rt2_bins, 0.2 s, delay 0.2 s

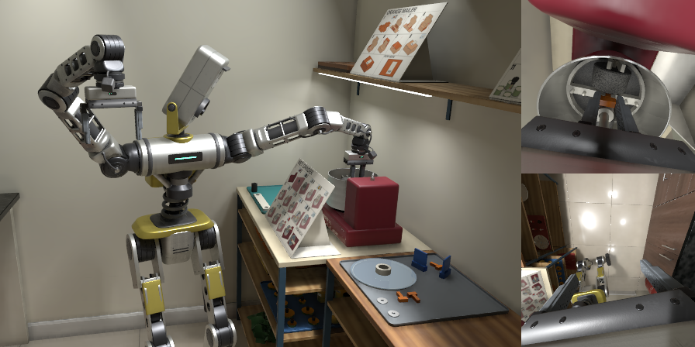R 403 -280 517, 0 0 -100, 0 -100 0, 110. L 118 726 206, -7 2 -100, -28 -96 0, 27. Base. Camera 1559 -487 749, -85 45 -27, 46 89 2

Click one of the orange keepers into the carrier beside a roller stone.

0 128 128 128 128 128 128 0 128 128 128 128 128 128 158 128 128 128
